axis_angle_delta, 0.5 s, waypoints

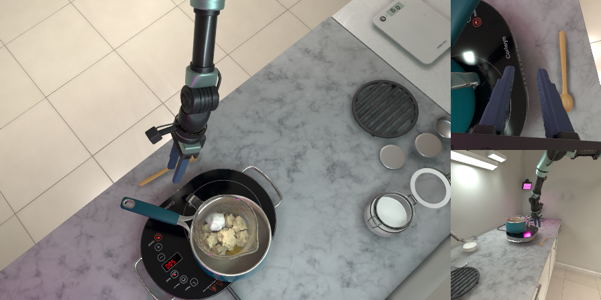R 495 -161 140, 3 -45 -89, -93 31 -19, 30. Camera 847 -250 1089, -31 21 -93, 65 76 -4

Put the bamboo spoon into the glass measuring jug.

position: -7.1 -4.6 -4.9; rotation: 0.89 0.27 0.36 22.9
